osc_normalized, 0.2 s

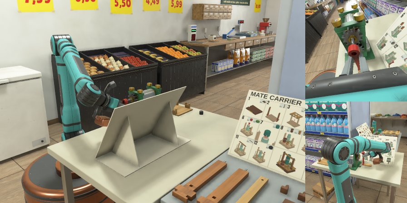R 497 -58 958, 22 85 -48, 97 -25 0, 18. Base. Camera 1225 -1089 1401, -45 83 -31, 88 48 0

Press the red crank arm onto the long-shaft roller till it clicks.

[0.020, 0.073, 0.001, -0.007, 0.008, 0.002, 1.00, 0.000, 0.000, 0.000]
